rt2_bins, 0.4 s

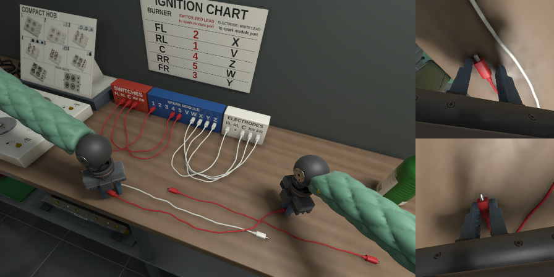R 661 -484 12, 0 0 -100, -88 -47 0, 14. L 532 87 12, 0 0 -100, 65 -76 0, 36. Base. Camera 231 -292 663, 71 16 -69, 29 -96 7

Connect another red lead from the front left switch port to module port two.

0 128 128 128 128 128 128 255 127 128 128 128 128 208 171 128 128 128
